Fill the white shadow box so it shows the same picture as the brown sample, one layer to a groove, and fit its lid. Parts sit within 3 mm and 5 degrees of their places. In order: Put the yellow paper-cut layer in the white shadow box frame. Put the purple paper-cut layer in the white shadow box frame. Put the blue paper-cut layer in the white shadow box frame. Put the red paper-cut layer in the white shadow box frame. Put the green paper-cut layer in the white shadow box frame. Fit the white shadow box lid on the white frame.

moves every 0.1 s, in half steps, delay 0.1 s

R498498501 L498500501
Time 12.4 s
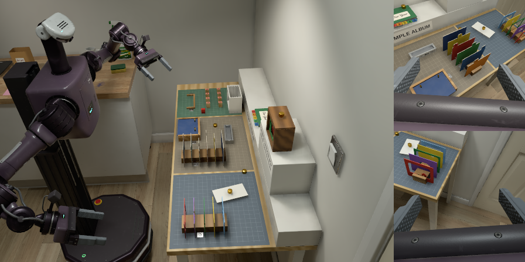C538 R421701398587546518532475409110e316696439 L448683594566552446439496421110e368690679

B501501496
B505504487
B510508474
L501500504 B514512460
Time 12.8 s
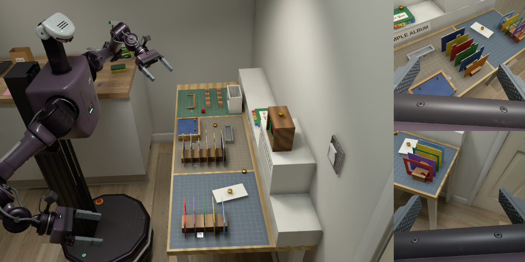C538 R417701396587546515529475408110e314696441 L452683591564552444436496423110e375690680

B518515449
B522518440
B525520434
B526520429
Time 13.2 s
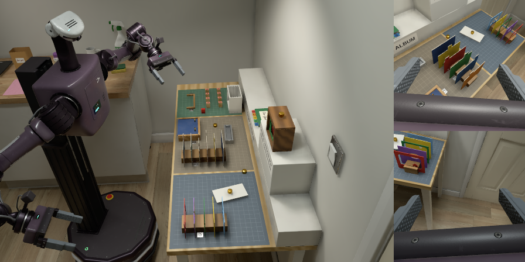C538 R398701393589546499512475404110e304696455 L467683579553552433423496436110e407690679

B527521425
B527521425
B526520428
B524519434
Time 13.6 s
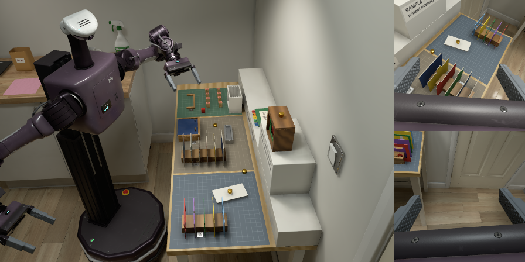C538 R374701394586547479490475404110e296696475 L482683559537552423411496455110e446690670

B521517441
B518514450
B514511461
B509508474
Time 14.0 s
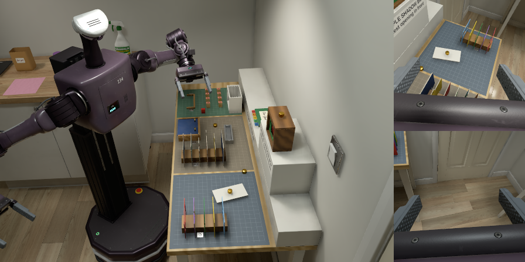C538 R357701397582547466475475406110e293696490 L490683543524552418405496469110e472690659

B505504487
hold
hold
hold
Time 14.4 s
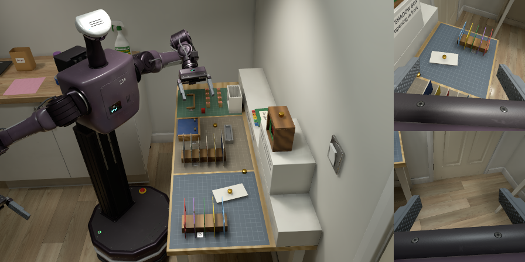C538 R354701398581546464473475407110e293696492 L491683541523552418404496471110e476690657

hold
hold
L506496491495496497460e517530471
L512488476489490493460e539560433
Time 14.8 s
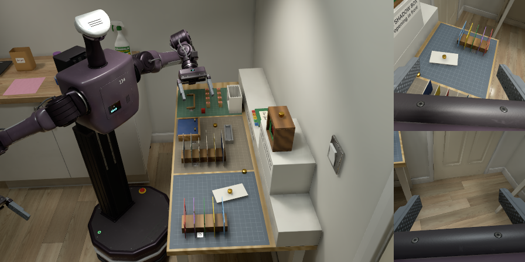C538 R354701398581547464473475407110e293695492 L491683540524551417405497470110e477692655

L521482456482484490460e542570409
L526476442477480484460e531552421
L527474439475480484460e518520457
L527472439473478483460e511512470
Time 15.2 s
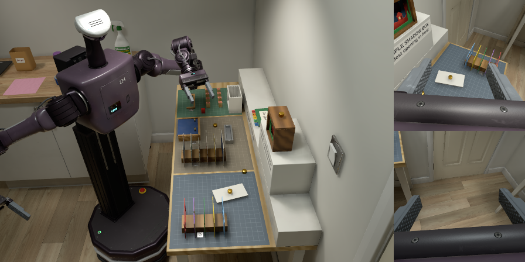C538 R355701397581547464473475407110e293696492 L497678528539535415409500458063e484703639

L528470441471478483461e504532456
L528472443473478483500
L524478452477480486500
L519482461480484489500
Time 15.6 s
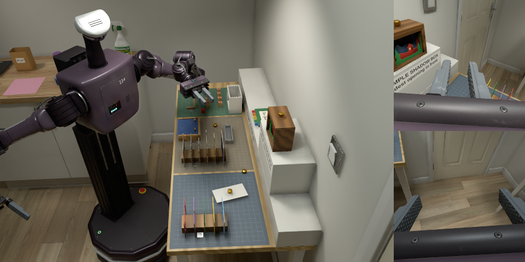C538 R354701398581547464473475407110e293696492 L502673514555513418417501444024e484712629

L516482469482486490500e477540484
L514482475486488490500e488522491
L514488483489490493500e500500498
L512494493493492496500e505492503
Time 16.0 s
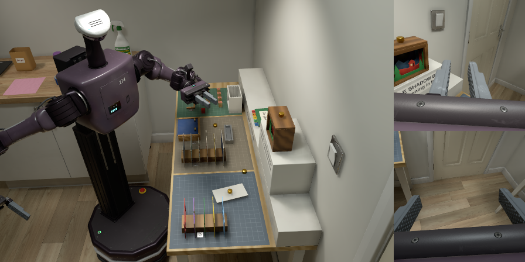C538 R354701398581547464473475407110e293695492 L506670507563502422422500437024e482716626

hold
hold
hold
hold
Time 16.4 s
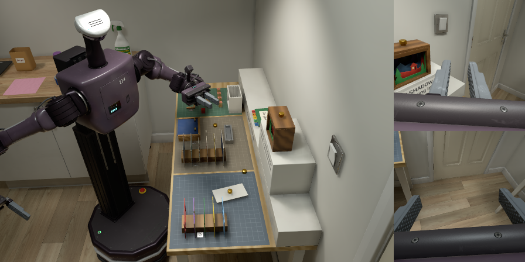C538 R354701398581546464473475407110e293695492 L506670507564500423423500436024e482716626

hold
L499498504
L499498506
hold
L501498506
hold
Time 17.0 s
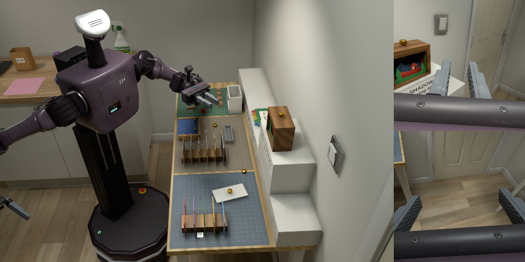C538 R354701398581546464473475407110e293695492 L506670508564500423423500436024e482716627

L499498504
L499504498502502500500
L497518485506508501500
L497536468511512505500
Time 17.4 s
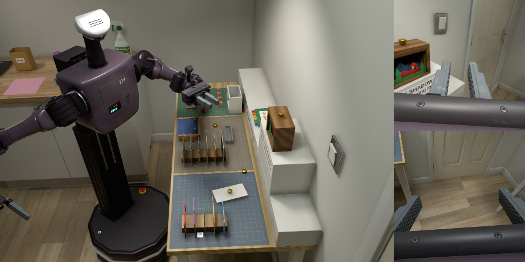C538 R354701398581546464473475407110e293695492 L506671506562502422422501438024e481717626

L497556452519518509500
L495568441524522510500
L494574437528524511500
L492574437528526511500
